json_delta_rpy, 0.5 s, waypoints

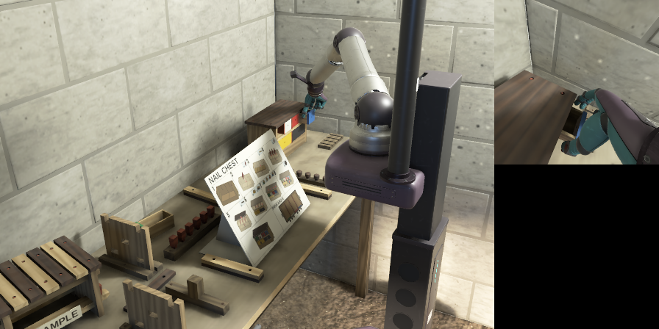R 553 -573 157, 32 1 -95, 4 -100 0, 76, tips 15 1 124, 23 92 126, 6 92 126, -10 40 63, -22 39 57. Base. Camera -397 1360 930, 50 -75 -43, -84 -54 -3

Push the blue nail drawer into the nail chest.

{"arm": {"position": {"x": -38.2, "y": 3.9, "z": -0.8}, "rotation": {"roll": 0.3, "pitch": -7.5, "yaw": -0.6}, "thumb": {"thumb_x": 0.4, "thumb_y": 0.1, "thumb_z": -0.4}, "index": {"index_x": 0.0, "index_y": 0.7, "index_z": 0.0}, "middle": {"middle_x": -0.1, "middle_y": 0.6, "middle_z": 0.0}, "ring": {"ring_x": 0.0, "ring_y": 0.0, "ring_z": 2.0}, "little": {"little_x": 0.9, "little_y": -0.1, "little_z": 2.7}}, "base": {"forward": 0.1, "left": 0.2, "turn_left": 0.0}}
